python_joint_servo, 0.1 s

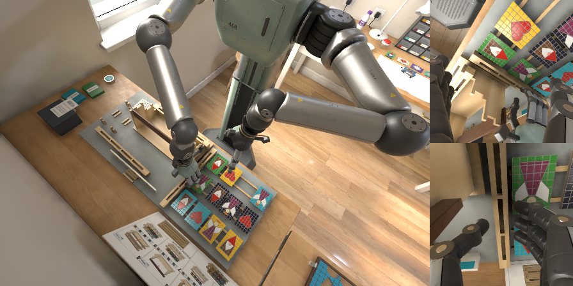R joints 85 -10 -115 58 -65 10 71, 549 85 938, -2 3 -100, 1 100 3, 32, tips 0 -26 145, 23 24 147, 0 24 147, -23 24 147. L joints 91 54 -102 134 -71 -12 22, 395 179 1042, 9 -16 -98, 83 55 -1, 126, tips 0 76 145, 23 -74 147, 0 -74 147, -23 -74 147. Torso joints 884. Base. Camera 776 296 1742, -45 -23 -86, -60 79 11
right.servo_j([1.482, -0.168, -2.006, 1.009, -1.135, 0.167, 1.240])
right.gripper.move(0.032)
right.move_thumb(0.000, -0.026, 0.145)
right.move_index(0.023, 0.024, 0.147)
right.move_middle(0.000, 0.024, 0.147)
right.move_ring(-0.023, 0.024, 0.147)
left.servo_j([1.580, 0.937, -1.780, 2.338, -1.245, -0.202, 0.376])
left.gripper.move(0.126)
left.move_thumb(0.000, 0.076, 0.145)
left.move_index(0.023, -0.074, 0.147)
left.move_middle(0.000, -0.074, 0.147)
left.move_ring(-0.023, -0.074, 0.147)
torso.move(0.884)
base.move(0.000, 0.000, 0.000)

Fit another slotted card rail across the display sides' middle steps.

right.servo_j([1.460, -0.177, -2.012, 0.983, -1.118, 0.153, 1.243])
right.move_index(0.023, 0.025, 0.147)
left.move_thumb(0.000, 0.075, 0.145)
